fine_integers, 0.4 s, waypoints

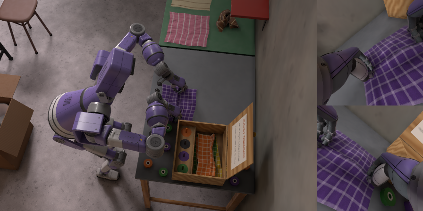R 468 70 794, 1 0 -100, 100 1 1, 3, tips 16 41 121, 21 57 123, 4 60 124, -12 57 122. L 475 245 794, 2 0 -100, -100 0 -2, 8, tips 16 -39 122, 21 -55 124, 4 -69 125, -12 -60 122. Base. Camera 524 -868 2583, -7 49 -87, 99 14 -1
46822,6960,79379,22058,22189,101,260,1587,4103,12129,2092,5694,12350,411,6031,12362,-1243,5737,12196,47476,24471,79412,-22118,22167,-183,815,1621,-3891,12193,2100,-5518,12420,382,-6894,12474,-1248,-5995,12185,0,0,0

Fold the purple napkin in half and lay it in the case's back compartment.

46836,6961,79357,22060,22188,99,0,1585,4229,12082,2092,5496,12350,413,5891,12379,-1243,5628,12195,47428,24489,79294,-22141,22176,-155,0,1624,-4237,12061,2013,-5085,12293,382,-6546,12416,-1248,-5759,12185,3,0,-1
